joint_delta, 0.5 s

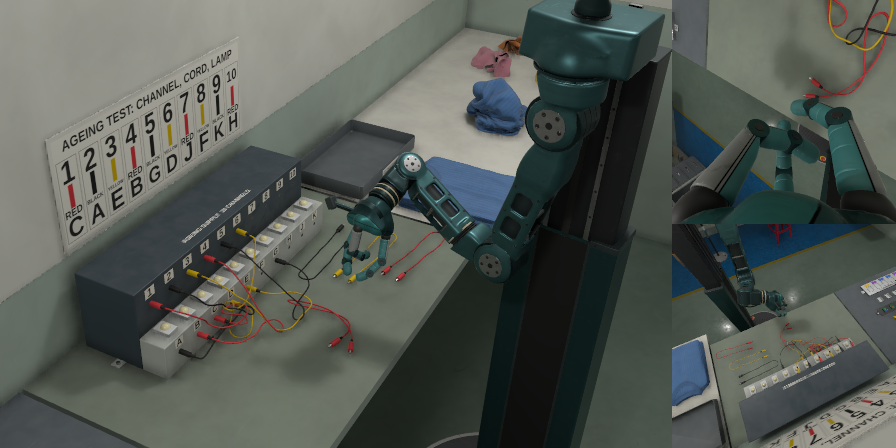R joints 92 7 116 72 -100 121, 240 -325 980, 50 -3 -87, -87 5 -50, 27, tips 0 29 106, 16 9 153, -15 9 152. Torso joints 735. Base. Camera 1446 471 2009, -69 -48 -53, -59 81 3

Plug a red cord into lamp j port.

R501501500501499501501t500500500i500500500m500500500 B476500512
